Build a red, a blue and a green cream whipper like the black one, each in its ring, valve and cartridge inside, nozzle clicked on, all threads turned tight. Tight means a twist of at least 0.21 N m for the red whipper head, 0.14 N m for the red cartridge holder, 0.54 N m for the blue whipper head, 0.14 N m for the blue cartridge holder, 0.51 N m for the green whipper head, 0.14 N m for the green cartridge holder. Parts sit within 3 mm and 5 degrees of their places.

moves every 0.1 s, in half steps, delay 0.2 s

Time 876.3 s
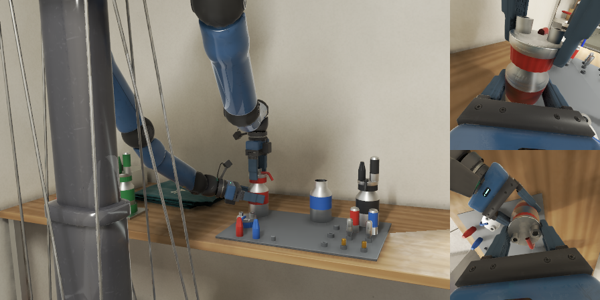C509 R523591644499600500567500574062e508525566 L526608644596526510510500401071e431541591

R498498499500616500500
R498498499500578500500
R500498500500530500500
hold
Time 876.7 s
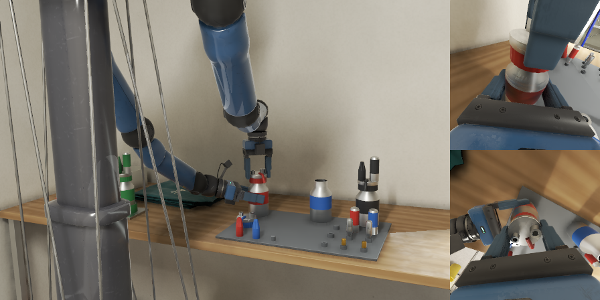C509 R523591644500600501600500506062e507525565 L526608644596526510511500401071e431541591

hold
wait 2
R500496497
hold
hold
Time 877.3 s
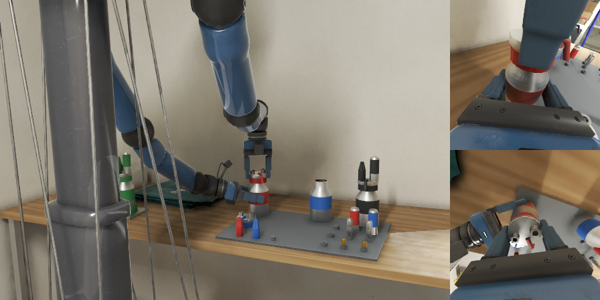C509 R523591644500600501600500504062e507525565 L526608644596526510511500401071e431541591

R498496499499500502516
hold
hold
R498496499500500500500
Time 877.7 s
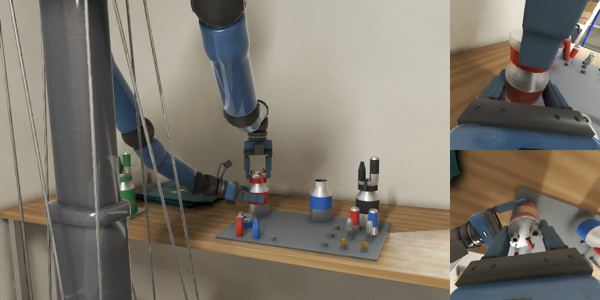C509 R523591644500600501600500504062e507525565 L526608644596526510511500401071e431541591

hold
hold
R500500500500498500500
R500490500500460500500
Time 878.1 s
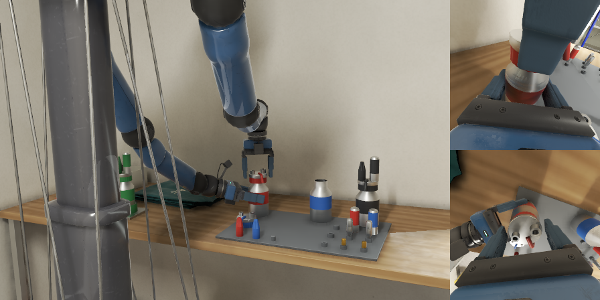C509 R523590644500600501600500504078e507525565 L526608644596526510511500401071e431541591

R500476500500414500500
R500468500500390500500
R500470497500386500500
R500480497500388500500
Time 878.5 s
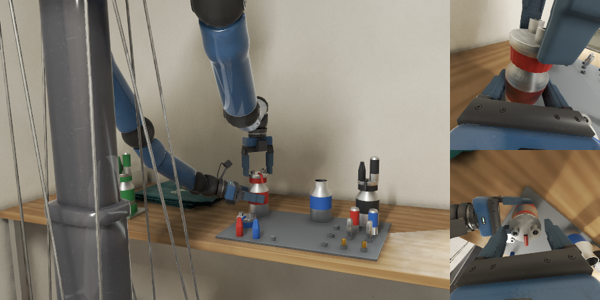C509 R523586644499600501584500554078e507525565 L526608644596526510511500401071e431541591

R500492500500392500500
R500498500500394500500
R500500500500394500500
R500500500498394499500
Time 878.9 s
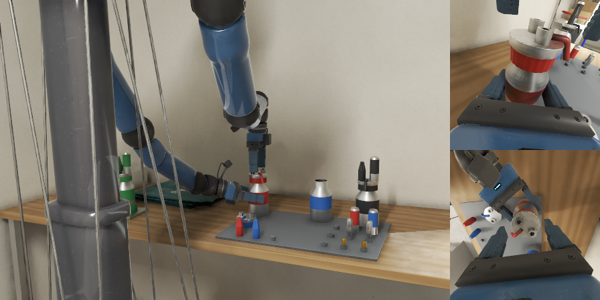C509 R523584644499600500507500600078e507525565 L526608644596526510511500401071e431541591

R500498500498394499500
R500498500500394500500
R498500499500396500500
R500510497500424500500
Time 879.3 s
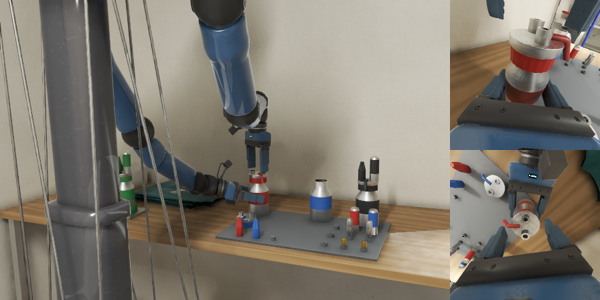C509 R523583644500600499440501580078e507525566 L526608644596526510511500401071e431541591

R501524498500460500500
R500530500500478500500
R500528500500482500500
R500518500500488500500
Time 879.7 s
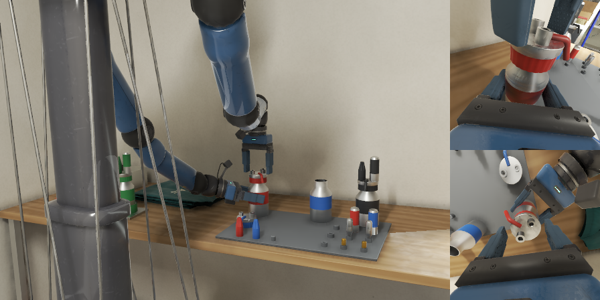C509 R523589643500600499413501549078e507525566 L526608644596526510511500401071e431541591

hold
hold
R498500499500500500474
R498500499
hold
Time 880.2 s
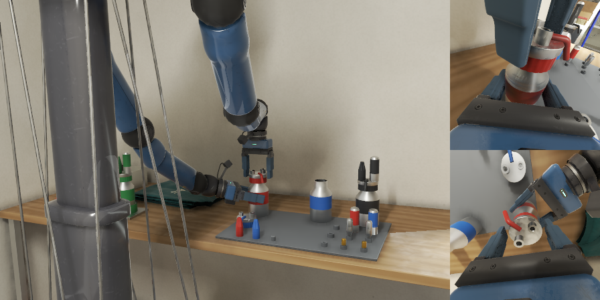C509 R523590643500600499411501545078e507525566 L526608644596526510511500401071e431541591

hold
hold
hold
R500498500500504500500
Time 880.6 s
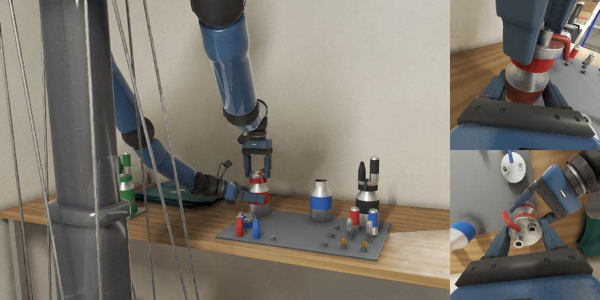C509 R523590643500600499411501545062e507525566 L526608644596526510511500401071e431541591

R500500500500540500500
R500500503503586500500
R500500503503610500500
R502500501503616500500
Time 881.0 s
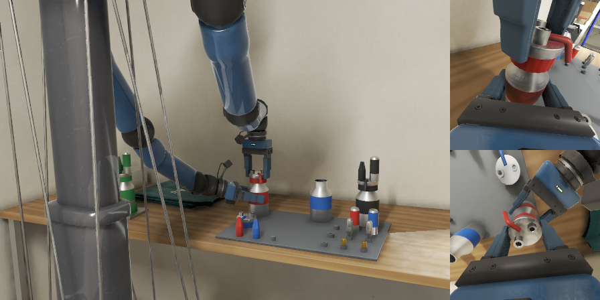C509 R523590644500600499438500578062e507525566 L526608644596526510511500401071e431541591

R502500501501618498500
R502500501501616498500
R501500498501616498500
R501500498501616498500
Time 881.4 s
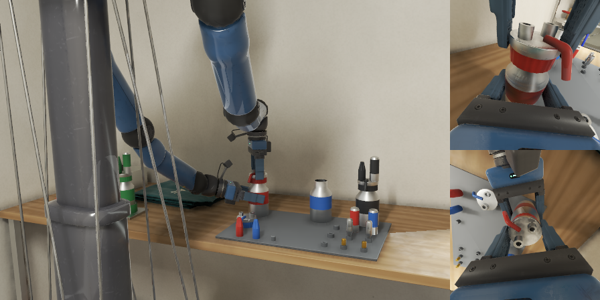C509 R523590644500600500510500599062e507524566 L526608644596526510510500401071e431541591

R501500498501598498500
R501500498498574499500
R501500498498556499500
R501500498498548499500
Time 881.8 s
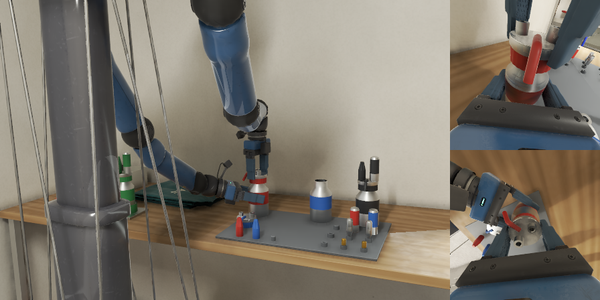C509 R523591644499600500577500564062e507525566 L526608644596526510510500401071e431541591

R500500497500542497500
R500500497500536497500
R500500497500528500500
R500500497500522500500
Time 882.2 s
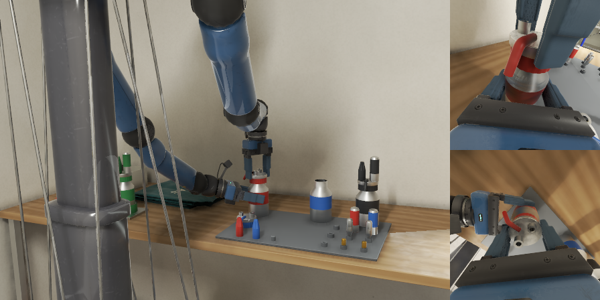C509 R523591644500600500591500541062e507525566 L526608644596525509510500400071e431541592

R500500497498516499500
hold
hold
hold
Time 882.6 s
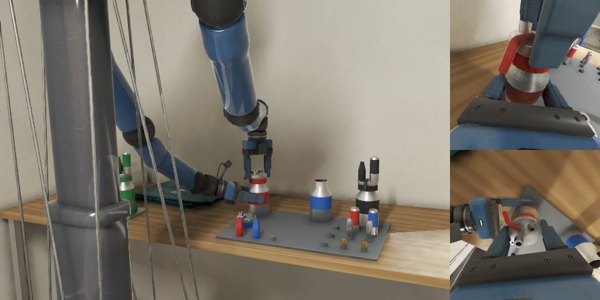C509 R523591644499600500594501533062e507524566 L526608644596526508508500400071e431540592

R501498498501504498518
hold
hold
hold
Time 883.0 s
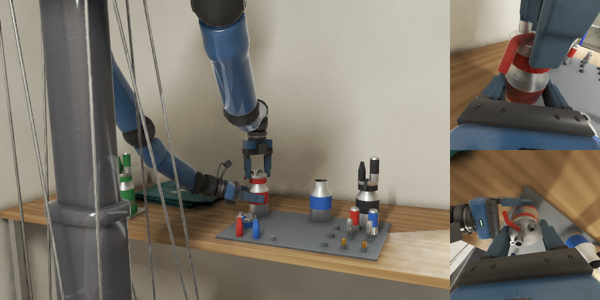C509 R523591644499600500594500533062e507525565 L526608644596526508508501400071e431540592

hold
hold
R498494499
R498482499
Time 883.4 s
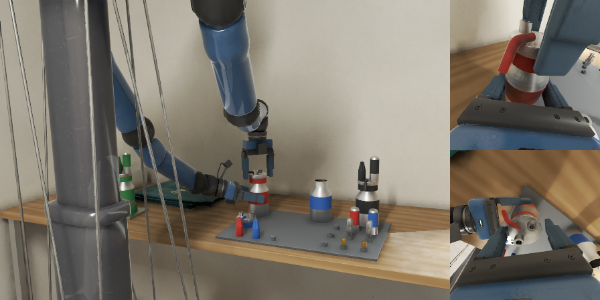C509 R523590644500600500595500532080e507525565 L526608644596526511511500401071e431541591

R501468498
R504452495
R518450479
R546462450
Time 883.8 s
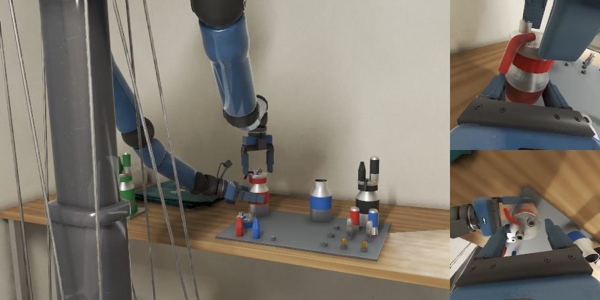C509 R523584643500600500595500531080e507526565 L526608644596526511511500401071e431541591

R570484426
R581502414
R583514411497498500500
R582522412
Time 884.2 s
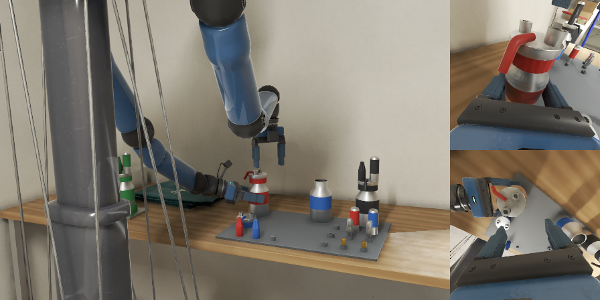C509 R536579629500600501595500531080e512534554 L526608644596526510511500401071e431541591

R579528415500498500500
R579532415
R579534415
R579536415
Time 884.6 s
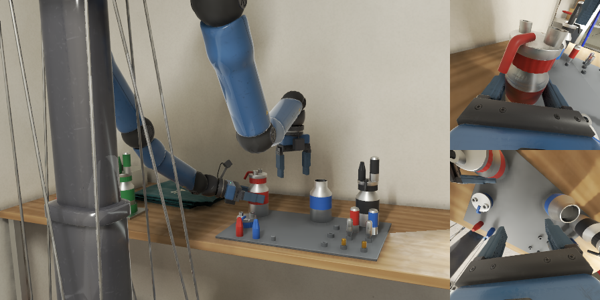C509 R554585610500600501594500533080e516541541 L526608644596526510511500401071e431541591

R578538417498498499500
R577540418
R574542421
R569542427
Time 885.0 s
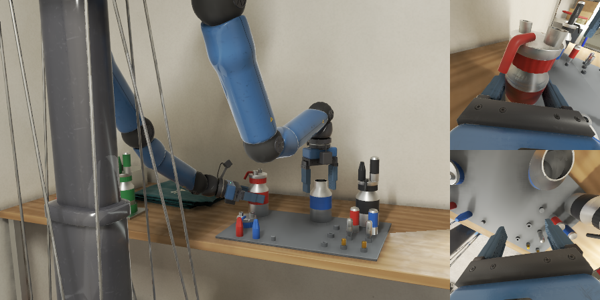C509 R571594592500600500594500534080e520544531 L526608644596526511511500401071e431541591

R555540440
R541534456
R527526473
R511512488
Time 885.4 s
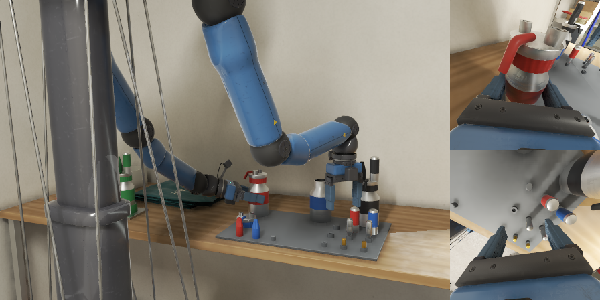C509 R583603578500600500594500534080e523545526 L526608644596526511511500401071e431541591

R503502497
R500500500500498500500
hold
hold
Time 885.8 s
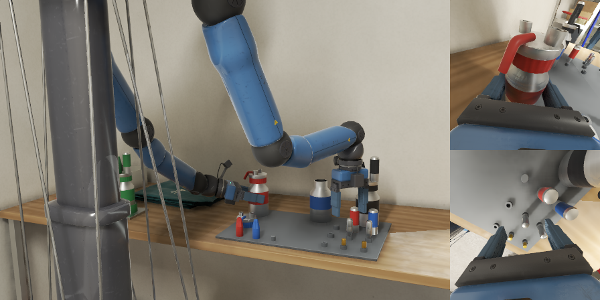C509 R585604576500600500594500534080e524545525 L526608644596526511511500401071e431541591

R501514498501500498460
R501528498501500498460
R501534498500502500460
R500530500
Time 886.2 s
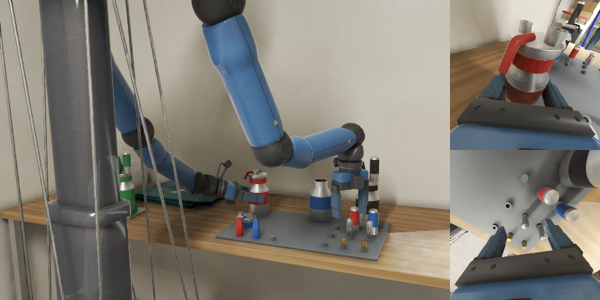C509 R585608576500600500594500534080e523545525 L526608644596526510511500401071e431541591

R500526500500500500464
R500520500
R500510500
hold
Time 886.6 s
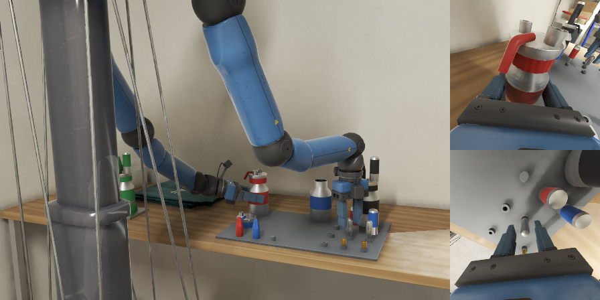C509 R585614576500600500594500534038e524545525 L526608644596526510511500401071e431541591

hold
hold
hold
R501500498500500500476
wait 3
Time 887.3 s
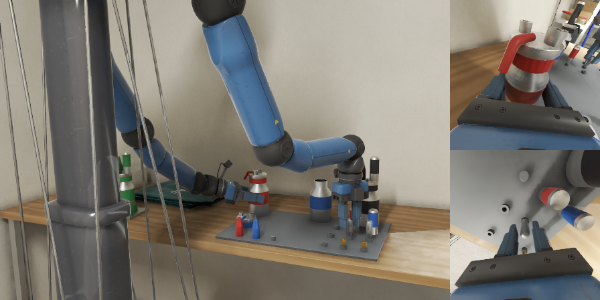C509 R585614576500600500594500534032e524545525 L526608644596526510511500401071e431541591

hold
hold
hold
hold
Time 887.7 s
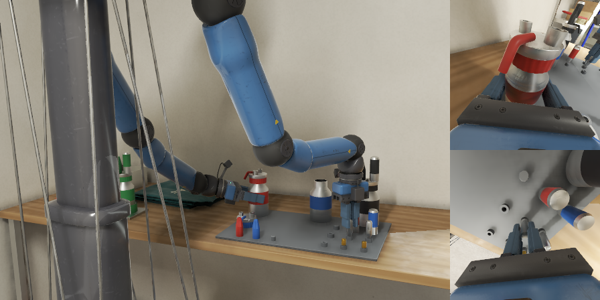C509 R585614576500600500594500534016e524545525 L526608644596526510511500401071e431541591

R498492499
R498480499
R496466505
R489454512
R471446527
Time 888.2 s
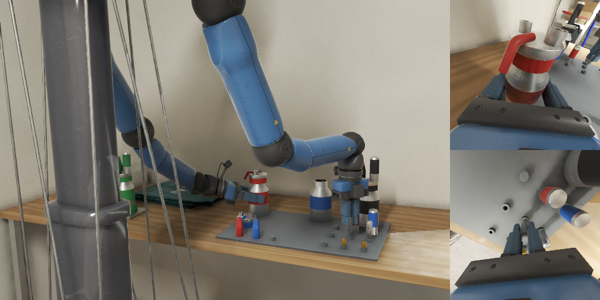C509 R585610576500600500594500534016e523545525 L526608644596526511511500401071e431541591

R448442550
R432442566
R424444572
R421448575
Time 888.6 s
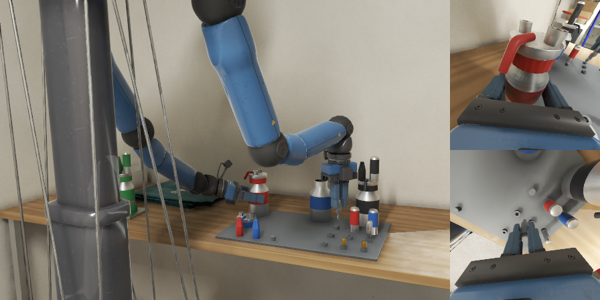C509 R575598586501600500594499534016e520545528 L526608644596526511511500401071e431541591

R421450575
R421452575
R421454575
R420454576
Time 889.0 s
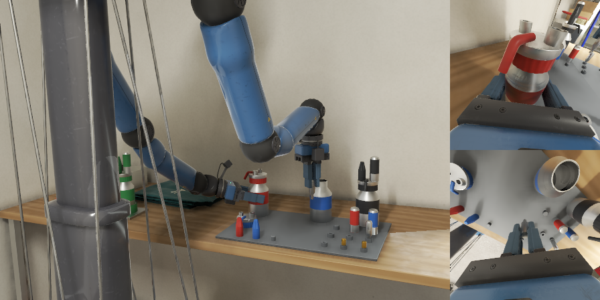C509 R557586603501600500594499534016e516543536 L526608644596526511511500401071e431541591

R420456579
R419458578
R419460578
R423464573
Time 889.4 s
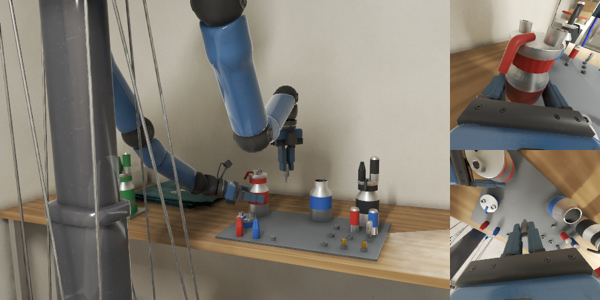C509 R538576623501600500594500534016e512538548 L526608644596526510511500401071e431541591

R431468567502502501500
R441476555
R455488543
R469500529
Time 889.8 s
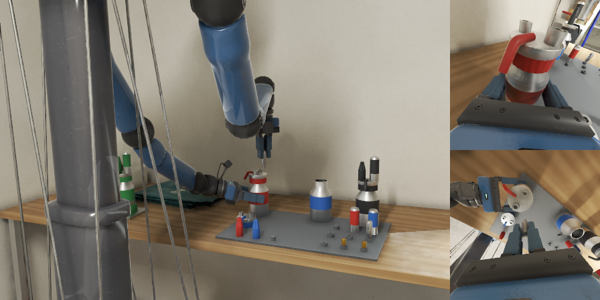C509 R523570637500600500594500533016e508530560 L526608644596526510511500401071e431541591

R485512514
R495516503
hold
hold
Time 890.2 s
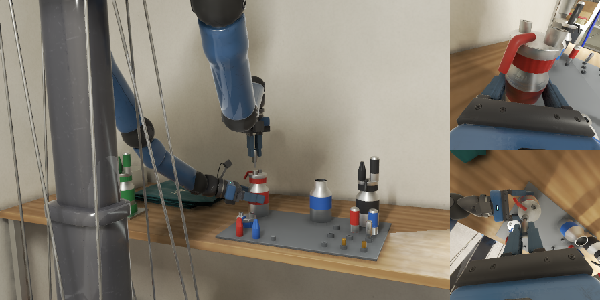C509 R520572640500600500594500533016e506528563 L526608644596526510511500401071e431541591

hold
R503502497
R504504495
R504506495497500500500
R501508496
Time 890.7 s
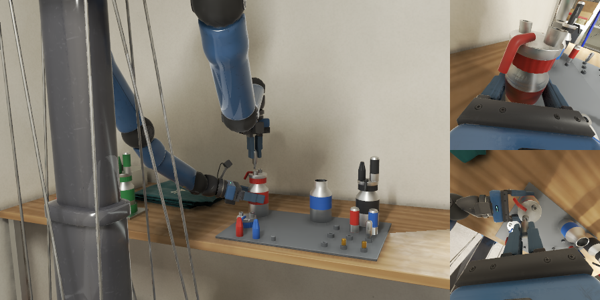C509 R521573640500600500594500533016e506528562 L526608644596526510511500401071e431541591

R500508497500500500500
R500510500
R500512500
R501512498
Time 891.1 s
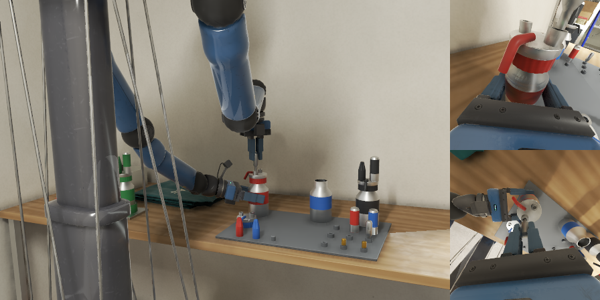C509 R521574639500600500594500533016e506528562 L526608644596526510511500401071e431541591

R500510497
R500510497
R500508497
hold
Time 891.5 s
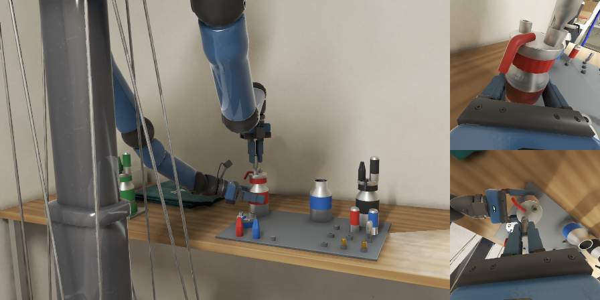C509 R521577639500600500594500533016e506529561 L526608644596526510511500401071e431541591

hold
R500500500500500500500
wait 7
R500500500500500500524
hold
hold
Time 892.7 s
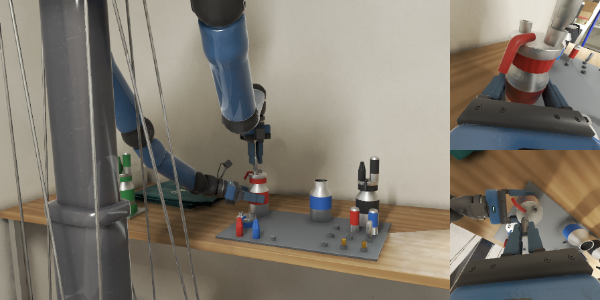C509 R521577639500600500594500533016e506529561 L526608644596526510511500401071e431541591

hold
hold
hold
R500494500
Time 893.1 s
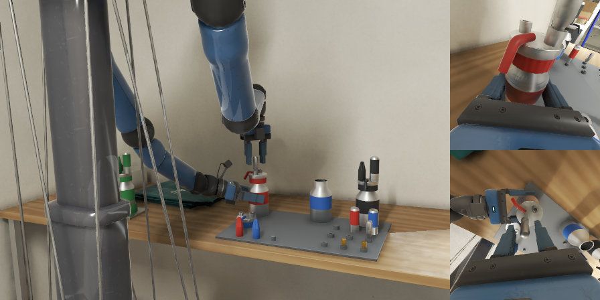C509 R521577639500600500594500533040e506529561 L526608644596526510511500401071e431541591

R500484497
R503472497498494499500
R509458492500472500500
R522452487503446500500
